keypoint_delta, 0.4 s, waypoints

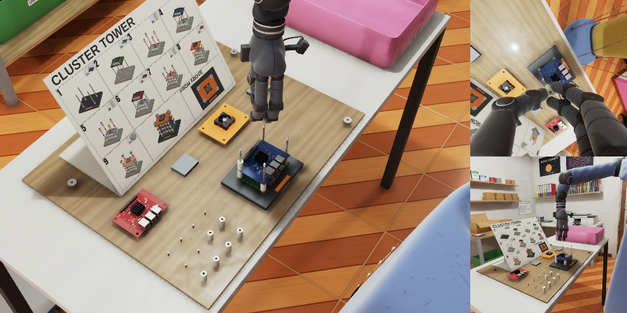R 51 919 851, -6 97 -21, 23 -20 -95, 0, tips 0 -12 176, 15 13 179, -15 7 176. Camera 1088, 0 78 62, 100 0 0

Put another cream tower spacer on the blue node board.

R502500507503500501503501501t500505498i500493497m500501500
